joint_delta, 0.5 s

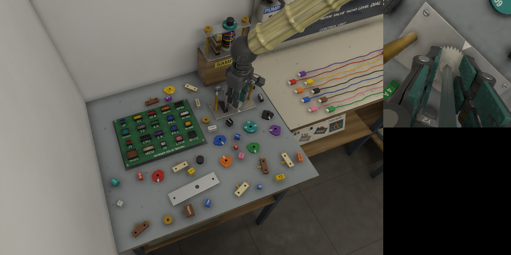R joints 125 32 19 101 -57 -42 34, 746 -325 859, -1 0 -100, -1 100 0, 26. Torso joints 658. Base. Camera 396 246 1679, 39 -38 -84, -71 -70 -2

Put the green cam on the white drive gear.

R549512507512518456488500 T501 B500500500
